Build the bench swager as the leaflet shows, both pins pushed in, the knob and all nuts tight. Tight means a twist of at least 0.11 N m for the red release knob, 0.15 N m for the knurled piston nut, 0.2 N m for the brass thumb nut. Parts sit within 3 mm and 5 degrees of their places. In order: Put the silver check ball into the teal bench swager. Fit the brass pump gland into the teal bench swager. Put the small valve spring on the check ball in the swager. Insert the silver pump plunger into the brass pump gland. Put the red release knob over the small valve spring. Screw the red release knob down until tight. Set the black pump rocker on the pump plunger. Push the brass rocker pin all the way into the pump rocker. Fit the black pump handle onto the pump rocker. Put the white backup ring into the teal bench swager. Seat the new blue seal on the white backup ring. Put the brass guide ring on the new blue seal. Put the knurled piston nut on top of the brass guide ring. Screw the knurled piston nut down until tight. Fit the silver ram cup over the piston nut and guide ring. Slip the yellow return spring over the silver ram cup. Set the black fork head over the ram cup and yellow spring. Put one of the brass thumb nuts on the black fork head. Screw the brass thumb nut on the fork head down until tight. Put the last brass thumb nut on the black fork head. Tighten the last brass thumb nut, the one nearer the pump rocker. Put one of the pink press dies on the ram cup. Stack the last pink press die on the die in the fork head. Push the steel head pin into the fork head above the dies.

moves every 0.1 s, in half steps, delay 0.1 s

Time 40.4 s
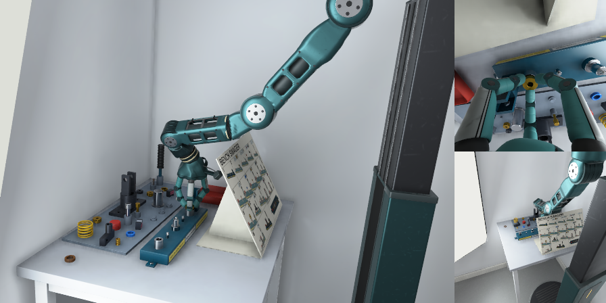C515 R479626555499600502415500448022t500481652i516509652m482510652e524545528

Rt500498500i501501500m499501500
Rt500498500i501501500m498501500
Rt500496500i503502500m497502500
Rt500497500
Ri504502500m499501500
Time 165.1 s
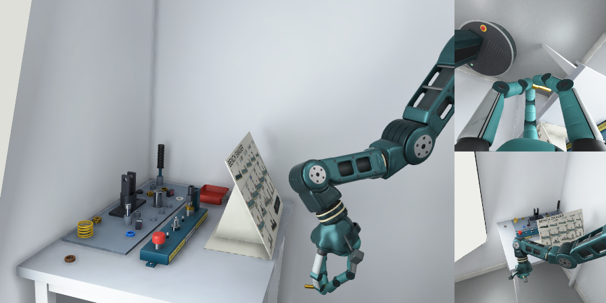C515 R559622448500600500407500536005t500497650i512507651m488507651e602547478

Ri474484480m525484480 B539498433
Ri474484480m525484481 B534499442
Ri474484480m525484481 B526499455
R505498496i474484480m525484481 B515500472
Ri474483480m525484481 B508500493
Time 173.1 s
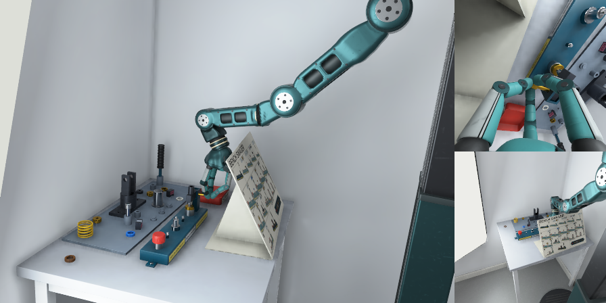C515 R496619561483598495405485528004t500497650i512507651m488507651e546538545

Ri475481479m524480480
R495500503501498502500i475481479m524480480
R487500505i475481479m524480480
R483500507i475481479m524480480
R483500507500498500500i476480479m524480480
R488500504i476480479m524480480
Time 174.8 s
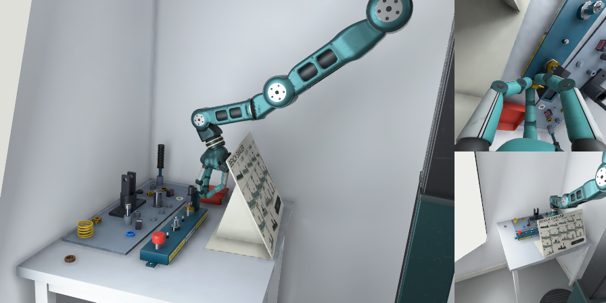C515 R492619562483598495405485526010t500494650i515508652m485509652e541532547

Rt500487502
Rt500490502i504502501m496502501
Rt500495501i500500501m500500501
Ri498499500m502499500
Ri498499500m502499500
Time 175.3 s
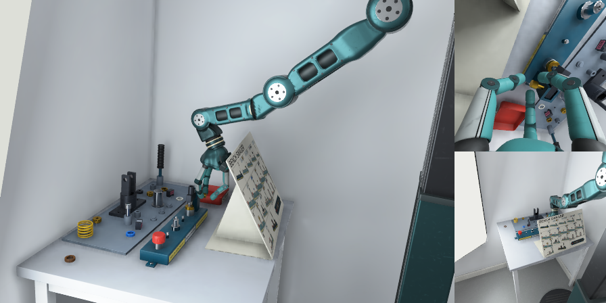C515 R492619562483598495405485526028t500480653i520512653m480512652e541532547

R508500498
R518500495
R528502494
R530500493
R524500494
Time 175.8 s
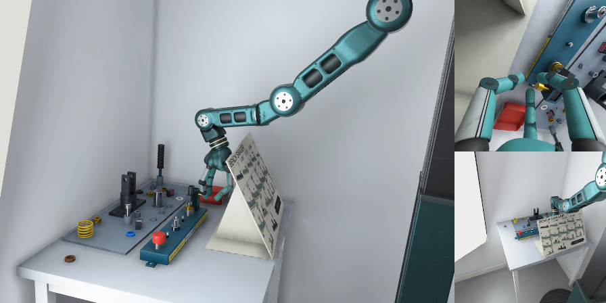C515 R496619561483598495405485526026t500479652i519511652m481511652e546537545

R512500496
hold
hold
hold
R500500500501500506500t500501500i499500500
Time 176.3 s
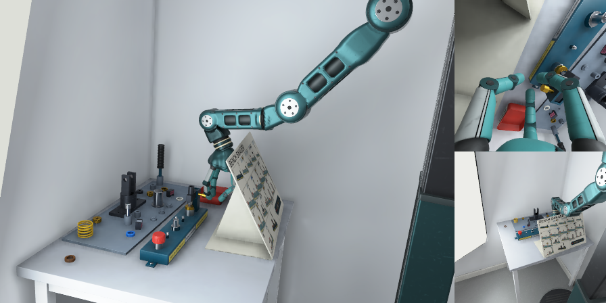C515 R498619561483598495405485526026t500479652i519511652m481511652e550541543

R502500499501500511500t500505500i496498500m504498500
R502502499502500508500
R500500500t500505500i496498500
Rt500505500i496498500m504498500
Rt500505500i496498500m504498500
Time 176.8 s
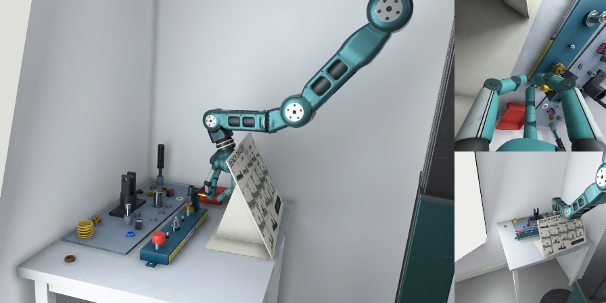C515 R498619561478597496406479526017t500485653i515509652m485509652e553544542

Rt500505500i496497500m504498500
Rt500505500i496497500m504498500
Rt500505500i496497500m504498500
Rt500505500i495497500m504498500
R494500501t500504500i495497500m504498500
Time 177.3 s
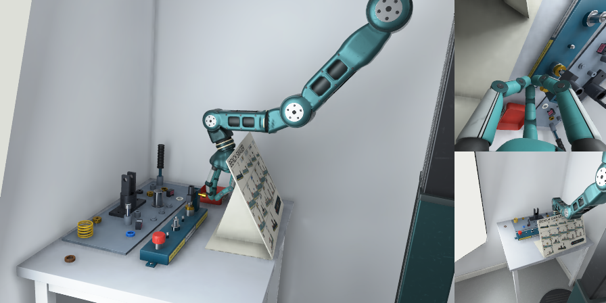C515 R498620561478597496406480526003t500492653i509505653m490506652e553544542

R488500502i495497500m504498500
R484500504m505497500
R484500504t500505498i495497497m504498498
R484498504t500506497i493496496m505497497
R486500503t500505497i494496496
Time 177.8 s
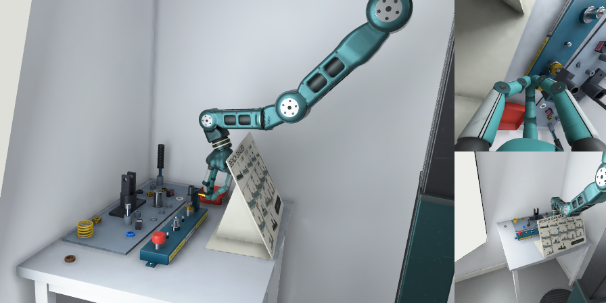C515 R495620561478597496406480526000t500493654i507504654m492504653e550541543

R486500503t500506497i493496496m505497497
R484500504
R482498505i493496496
R485500506m505497497
Rt500505497
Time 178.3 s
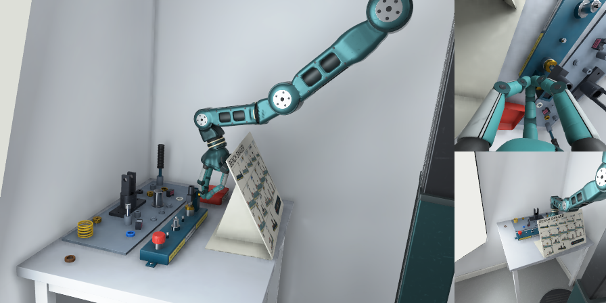C515 R491620562478597496406480526000t500493653i507504654m493504653e544536545

hold
Ri494496496
hold
R496500502
R506500499
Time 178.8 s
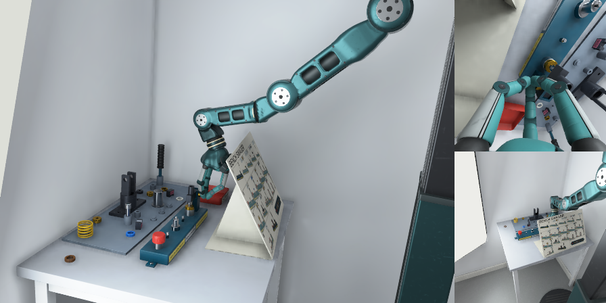C515 R491620562478598496405480526000t500493653i507504653m493504653e543535546

R518500495t500504498i494497497
R520500496
hold
hold
hold
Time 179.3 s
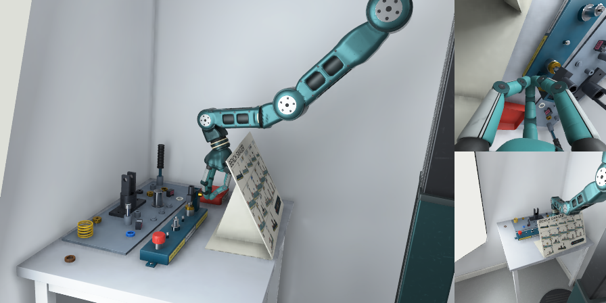C515 R494619562478597496406480526000t500493653i507504653m493504653e548540544

R503492519504504498500m504498498
R504484537506510494500i495497497
R502482546510514493500
R499486544511514494500t500504497
R497494529
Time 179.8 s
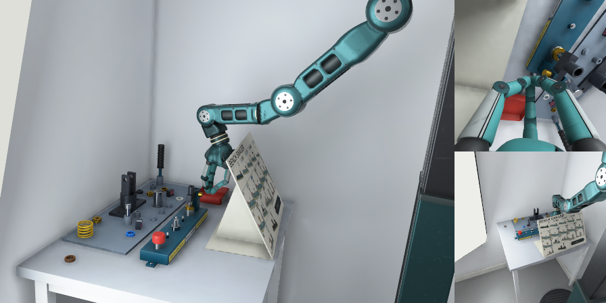C515 R495617569481598502407482532000t500493653i507504653m493504653e547538546

hold
R500500500t500504498
hold
B501500500
Rt500504498 B508500500
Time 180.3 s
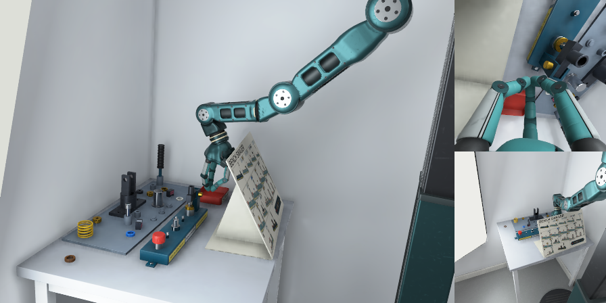C515 R494616572482598505408481533000t500493653i507504653m493504653e545536548

B520500500
B535500500
B548500500
B558500500
B563500500
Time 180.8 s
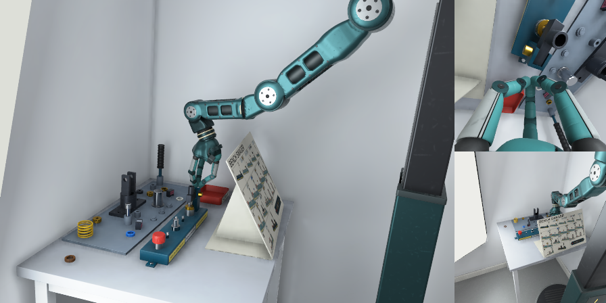C515 R481616578481598505408481533000t500493653i507504653m493504653e534536553

B562500501
Rt500503498 B558500501
Ri496498497 B550500500
B539500500
B525500500
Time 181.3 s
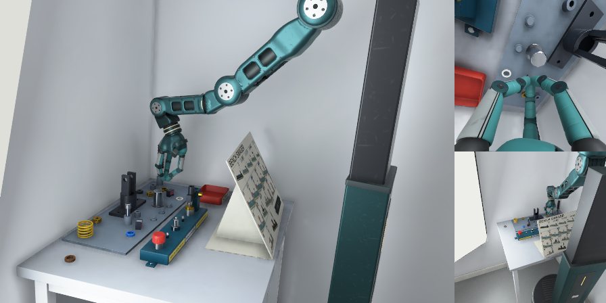C515 R453617591482598504407482533000t500492652i507504653m493504653e506536566

hold
hold
hold
hold
hold
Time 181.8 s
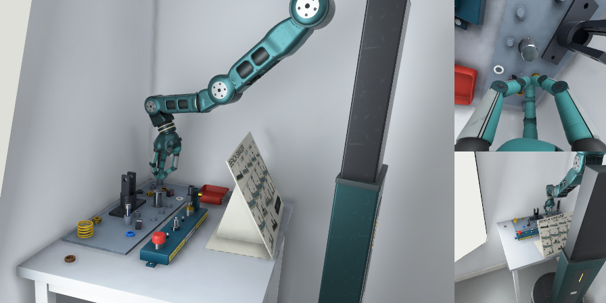C515 R450616592482598505408481533000t500492652i507504653m493504653e500536569

hold
hold
hold
hold
hold
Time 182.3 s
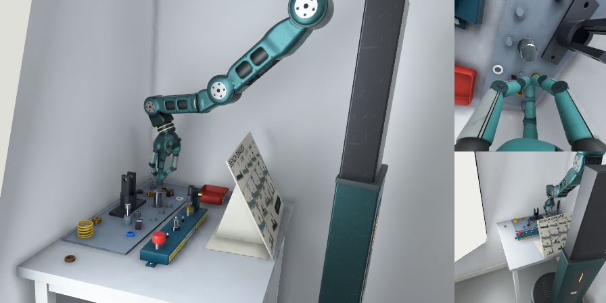C515 R449616593482598504407482533000t500492652i507504653m493504653e501536569

hold
Rm504497497 E510500
E535500
E565500
E587500
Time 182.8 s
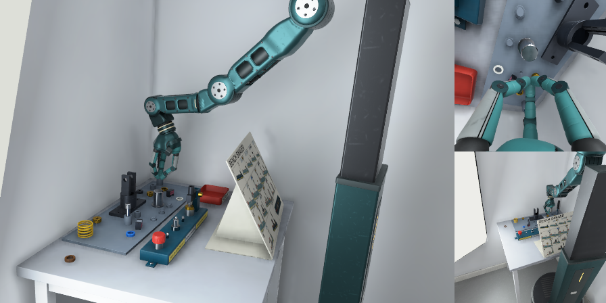C515 R449616593482598504407481533000t500492652i507504653m493504652e501536569

E587500
E563500
hold
hold
hold
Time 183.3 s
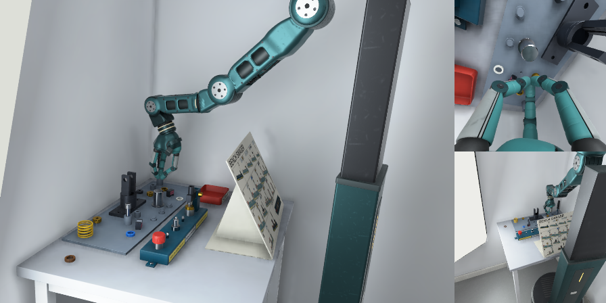C515 R450616592482598504408481533000t500492652i507504653m493504652e501536569

hold
hold
hold
R498496506498512502500
R499492512498524502500t500499499i500500499m500500499
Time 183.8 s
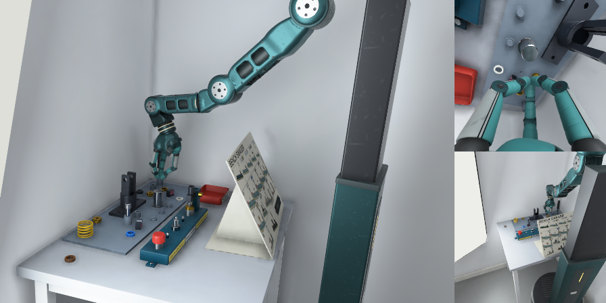C515 R450616592482598504408481534000t500492652i507504653m493504652e501536569

R497486520496536504500t500487500i510506500m491505500
R496482524496546504500t500480500i518511501m484509501
R496480530494556506500t500480501i518510501m484509501
R494476534495564508500t500488500
R495476536495568508500t500496500i505503500
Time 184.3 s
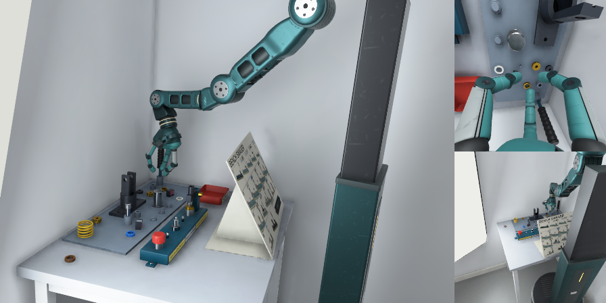C515 R449612599480598509429480567036t500472652i523513653m479512653e502536573

R495474536495570508500
R497474538495570508500i500500499
R497474538493570509500
R495474538495572510500t500501500i499500500
R495474536495572510500
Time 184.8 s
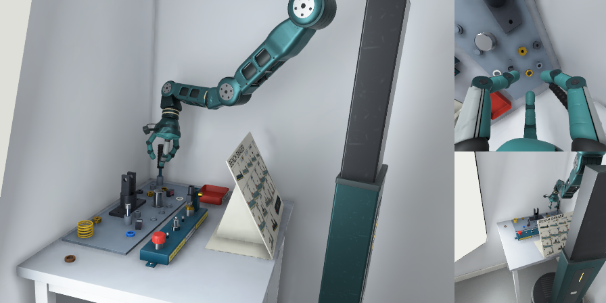C515 R447605609481597516484481597042t500470652i526515652m476514653e508538577

R494476534495570508500t500501500i499499500
R495474536495570508500
R495474536495570510500
R495474536495570510500
R495474536495570510500
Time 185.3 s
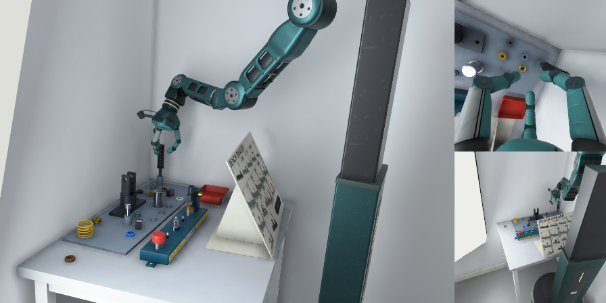C515 R446599618485596522546487588040t500471652i525514652m476514653e513541578

R495474536497572510500
R497476536497570510500
R496476534495570512500
R494476534495568510500
R492478535497566508500
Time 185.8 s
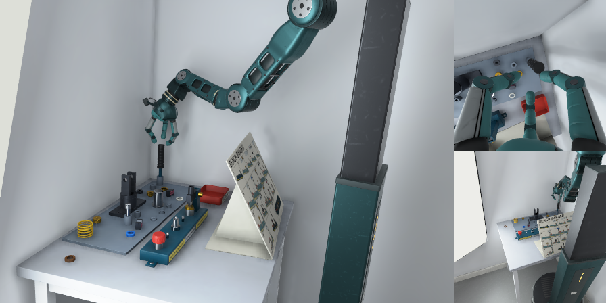C515 R445592628491596525590497544040t500471652i525514652m476514653e515542578

R490482531496560506500
R490492527496550504500
R491508519498534500500
R495522510500520500500
R498520502
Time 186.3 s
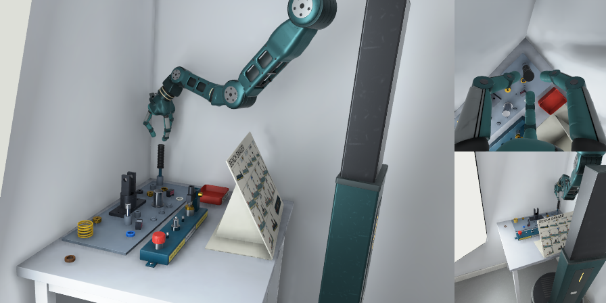C515 R443590635499597524600500502040t500471652i525514652m476514653e512540579

R500508500
hold
R502500500500500500500
R500502500
R500518500
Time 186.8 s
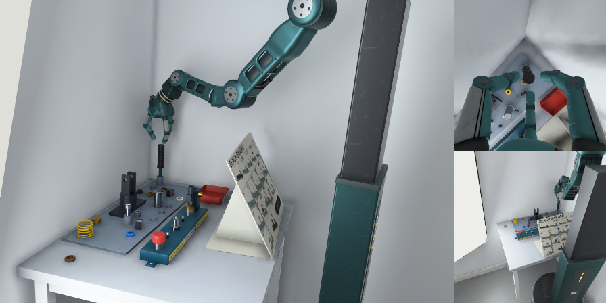C515 R443592635499597525600501500040t500471652i525514652m476514653e512540579

R500536502
R502552502
R500558502
R500558500
R500552500
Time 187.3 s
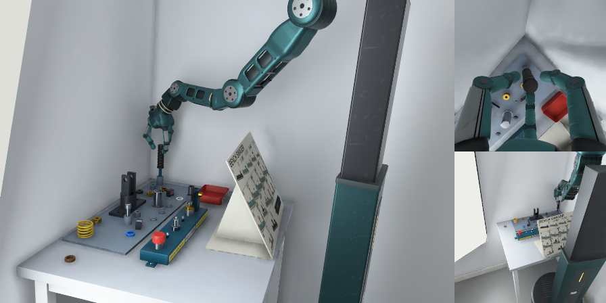C515 R443603635500597524600500500040t500471652i525514652m476514653e511539579

R500542500
R500532500
hold
R500504500
R500500500
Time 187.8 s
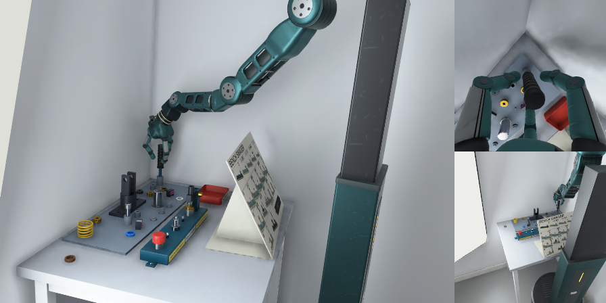C515 R443612635499597524600501500040t500471652i525514652m476514653e510537581

hold
Rt500502500i498499500m503498500
Rt500505500i496498500m505497500
Ri496498500
Rt500505500i496498500m505497500
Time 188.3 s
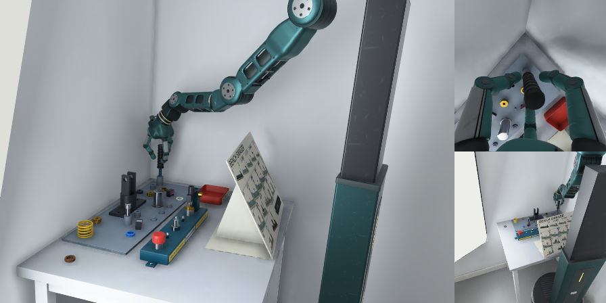C515 R443612635499597525600501500034t500475652i523513652m479512653e510537580

Rt500505500i496498500m505497500
Ri496498500m505497500
Rt500505500i496498500m505497500
Rt500499500i496497500m500500499
Rt500504499i495497498m506496497
Rt500513494i484491491m518490490
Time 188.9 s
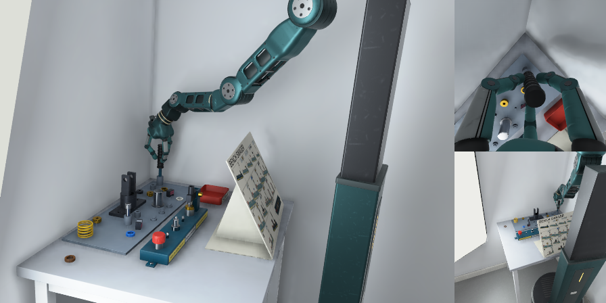C515 R443612635499597524600501500024t500480653i518510653m483510654e510537580

Rt500518491i480488487m523487486
Ri481489488
R500496500
R500486500
R500476500m521487487
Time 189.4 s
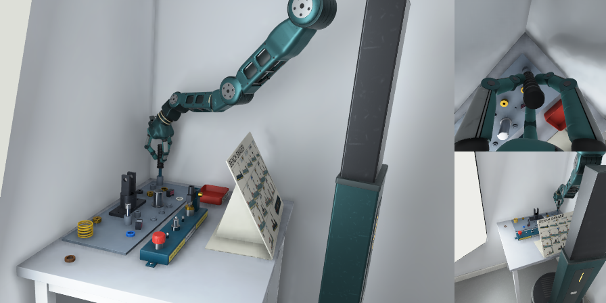C515 R443612635499597524600501500020t500481652i516509652m485509652e510537580

R500464502
R500454500
R500452500t500518491i479488487m524486485
R500460500t500520489i476486484m526484482
R500476500t500523487i474485482m528483480
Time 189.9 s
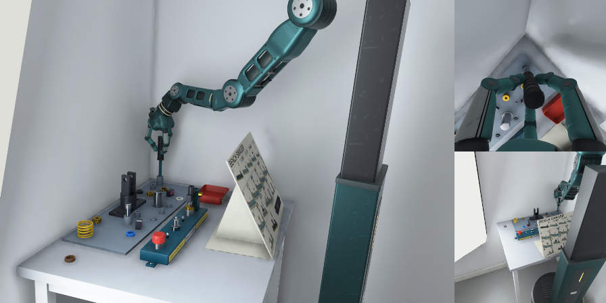C515 R443603635499597524600501500020t500481652i516509652m485509652e512539579

Rm528483480
Rm528483480
Rm528483480
R500496498
R503482490500498500500
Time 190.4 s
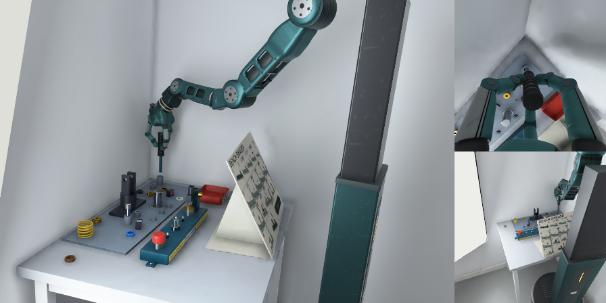C515 R443600635499597524600501500019t500482652i515509651m485509652e512540579

R510470477498494498500
R519466457498488496500
R527468434498480494500i475485483m528482480
R538470411498474494500m528482480
R545470397496472494500m528482480
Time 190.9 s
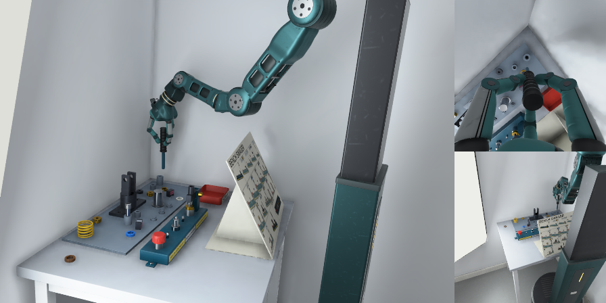C515 R447593625499597523599498511019t500482652i515509651m485509652e516545574

R548470388496468494500m528482480
R550470386495466492500m528482480
R552470386495466492500m528482480
R550470386494466494500m528482480
R550470384494466494500m528482480
